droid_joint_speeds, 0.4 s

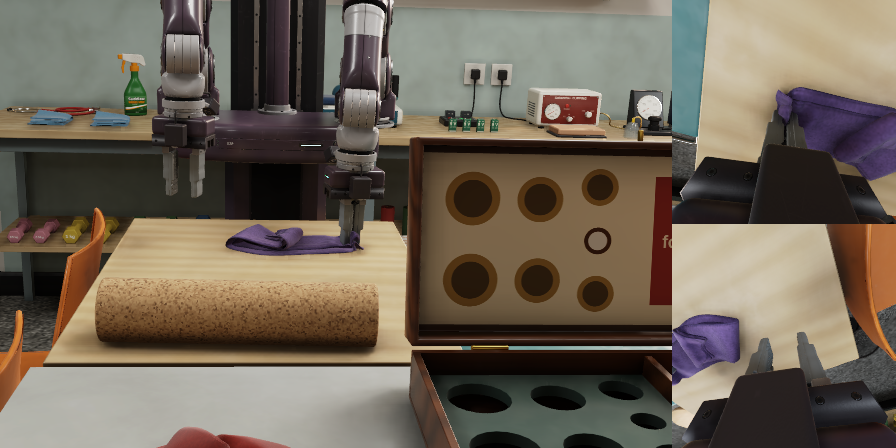R joints -5 23 20 98 0 39 21, 456 -158 895, 1 0 -100, -27 -96 0, 34. L joints -7 34 23 92 4 30 16, 469 128 816, 1 -3 -100, 21 -98 3, 7. Torso joints 643. Base. Camera 1866 -6 1211, -96 7 -26, 7 100 3

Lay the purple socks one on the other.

[0.04, -0.05, 0.02, 0.05, 0.00, -0.03, -0.28, 0.64, -0.05, -0.09, -0.05, 0.02, -0.02, 0.12, 0.07, 0.92, 0.000, 0.000, 0.000, 0.000]
